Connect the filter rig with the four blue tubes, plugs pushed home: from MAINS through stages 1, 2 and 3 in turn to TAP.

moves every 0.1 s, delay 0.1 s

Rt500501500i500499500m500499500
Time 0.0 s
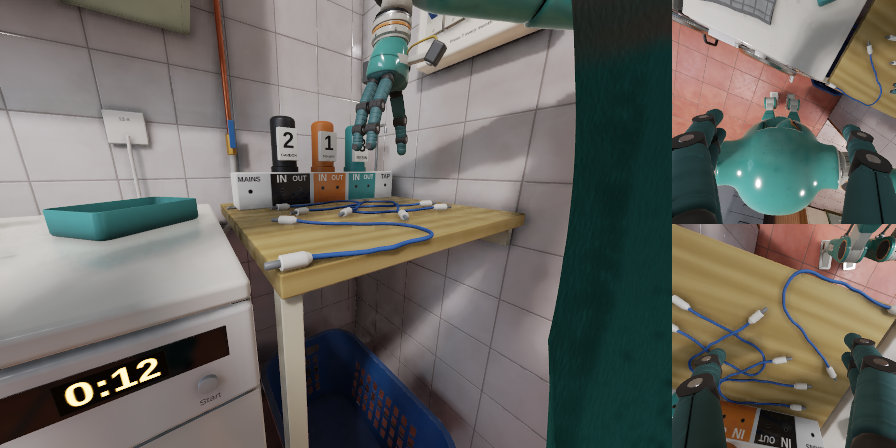C514 R519487354500600501441500420126t500425646i512574647m488574647e589447334 L457420261500600500560500580126t500575645i512426647m488426647e423399206

R498501501t500509500i500491500m500491500
R494501503500501500500t500512500i500488500m500488500
R492502505t500511499i500489499m500489499
R491502505500501501500t500508499i500490499m500490499e493504506
R489503506500502501500t500506500i500489500m500489500
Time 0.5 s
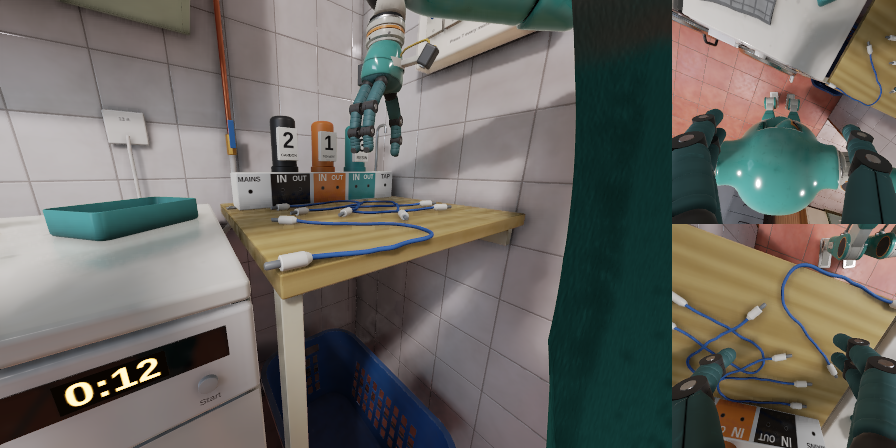C514 R516488356499600501440500420105t500438646i512560647m488560647e587446335 L457420261500600500560500580126t500575645i512426647m488426647e423399206

R486503508501503501500t500506500i500488500m500488500
R483504509t500506500i500488500m500488500
R483504509500502501500t500507500i500488500m500488500
R481505510500503501500t500508500i500488500m500488500
R479505512501504501500t500509500i500488500m500488500
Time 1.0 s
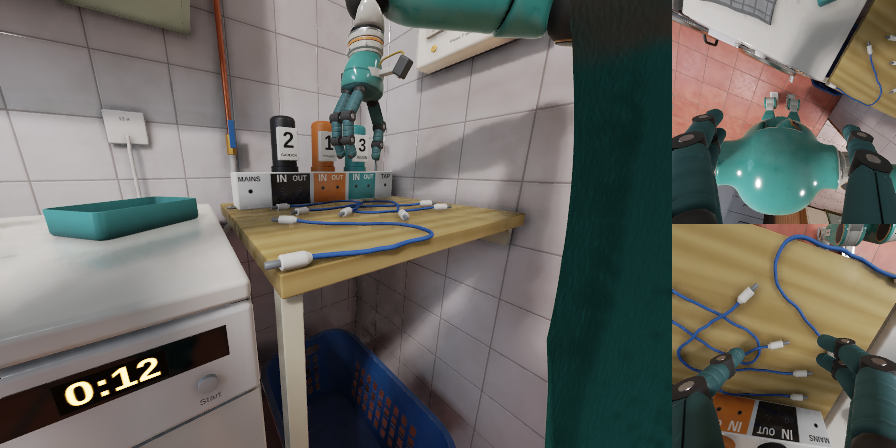C514 R508490360498600501436499423077t500448646i512542647m488542647e581446339 L457420261500600500560501580126t500575645i512426647m488426647e423399206

R477505513501504501500t500509500i500488500m500488500
R477505513501504501500t500509500i500488500m500488500
R477505513501503501500t500509500i500488500m500488500
R477505513501503501500t500512500i500495500m500495500
R477506513501504502500t500512500i500495500m500495500
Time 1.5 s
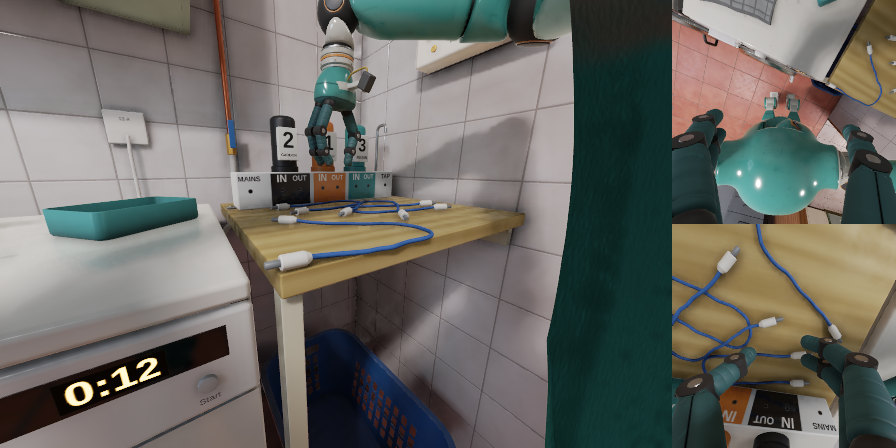C514 R495493367496600502431499427046t500462646i512525647m488525647e570444344 L457420261499600500560501580126t500575645i512426647m488426647e423399206

R477506513501504502500t500512500
R477505513501503501500t500504499i500496499m500496499
R477505512501503501500t500514496i500488497m500488497
R477505512501504501500t500504499i500498499m500498499
R477505513501504501500t500513497i500492498m500492498e476495502
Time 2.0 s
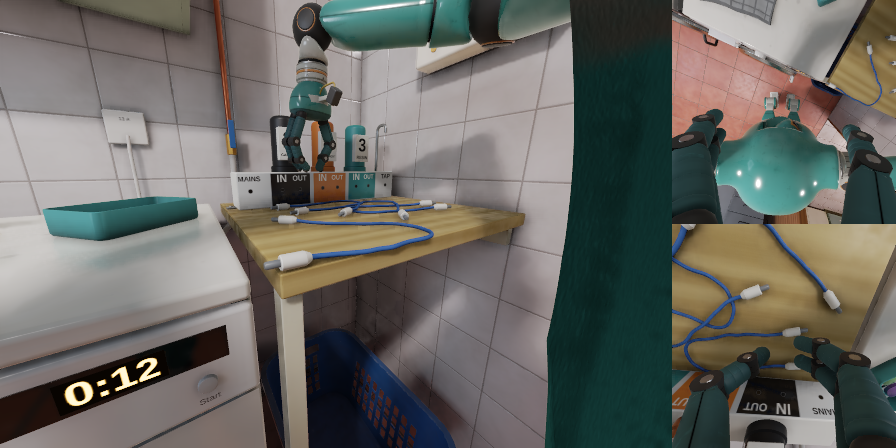C514 R482496374494600503427498432020t500479644i512516645m488516645e558443347 L457420261499600500560501580126t500575645i512426647m488426647e423399206

R477506513501503502500t500497502i500506502m500506502
R478506513501503502500t500496502
R479507512500503501500
R478506512501503501500
R480508511i500501500m500501500
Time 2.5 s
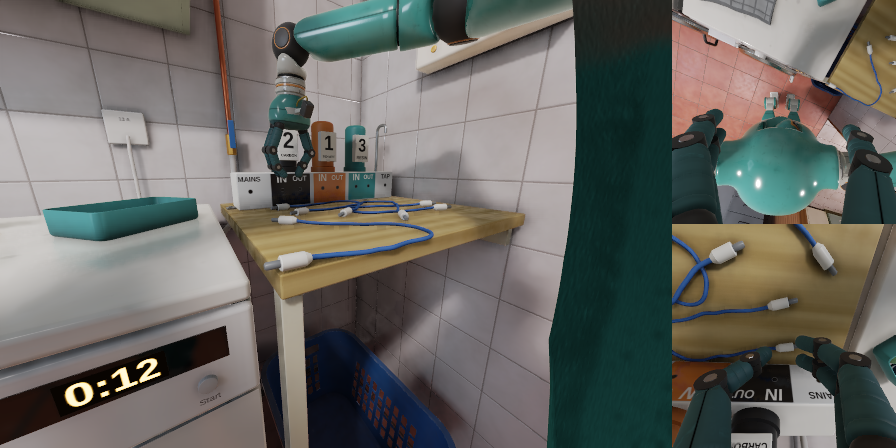C514 R470499380492600504423497437026t500478645i512521647m488521647e544442347 L457420261499600500560501580126t500575645i512426647m488426647e423399206

R484509509
R486509508500501500500
R487509508
R489508507
R492506505
